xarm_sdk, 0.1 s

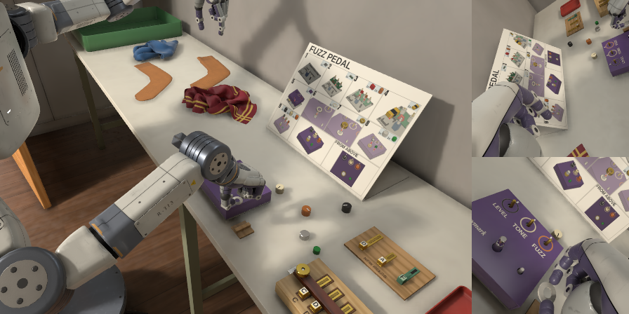R 608 -182 64, 0 0 -100, 79 61 0, 10, tips 17 28 107, 18 63 109, 6 44 65, -10 42 57, -21 41 52. L 583 270 323, 0 0 -100, -70 71 0, 38, tips 15 -11 124, 15 -83 126, 7 -44 74, -10 -40 66, -21 -39 60. Base. Camera 521 -760 627, 11 80 -60, 99 -12 1
right.set_servo_cartesian([608.0, -182.1, 63.6, -179.8, 0.1, 127.6])
right.set_gripper_position(92)
right.move_thumb(17.4, 28.4, 107.1)
right.move_index(17.9, 63.4, 108.7)
right.move_middle(6.2, 44.2, 64.6)
right.move_ring(-10.3, 42.4, 57.3)
right.move_little(-21.5, 40.8, 52.3)
left.set_servo_cartesian([582.9, 269.8, 322.8, -180.0, 0.1, -135.3])
left.set_gripper_position(334)
left.move_thumb(14.9, -10.6, 124.2)
left.move_index(14.8, -83.1, 125.5)
left.move_middle(6.6, -43.6, 73.7)
left.move_ring(-9.6, -40.2, 65.7)
left.move_little(-21.2, -38.9, 59.7)
base.move(0.0, 0.0, 0.0)

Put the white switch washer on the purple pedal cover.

right.set_servo_cartesian([590.6, -127.5, 79.5, -179.8, -0.1, 127.7])
right.set_gripper_position(0)
right.move_thumb(17.5, 32.5, 104.9)
right.move_index(18.8, 57.5, 106.1)
right.move_middle(6.2, 44.4, 65.3)
right.move_ring(-10.5, 42.6, 57.1)
right.move_little(-21.1, 40.8, 52.3)
left.set_servo_cartesian([582.4, 270.0, 323.0, -179.9, 0.1, -135.3])
left.set_gripper_position(333)
left.move_thumb(15.0, -11.2, 124.8)
left.move_index(14.7, -83.4, 125.2)
left.move_middle(6.6, -43.7, 73.8)
left.move_little(-20.7, -39.0, 59.0)
